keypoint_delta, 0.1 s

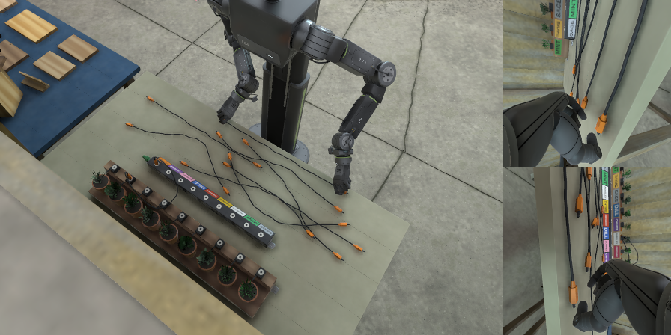R -135 1289 1004, -62 77 15, -24 0 -97, 15, tips 14 20 91, 14 59 92, 5 37 63, -8 34 56, -18 33 50. L 379 1289 639, 52 76 -38, 59 0 81, 15, tips 15 -20 90, 14 -59 91, 5 -36 62, -8 -34 56, -18 -33 50. Base. Camera 1314, 0 87 50, 100 0 0

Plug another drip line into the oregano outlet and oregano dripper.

R499515500502501507498501498t500500500i500500500m500500500r500500501l500499500 L500515502502501506497501499t500500500m500500500r500500499l500500500 B500500500
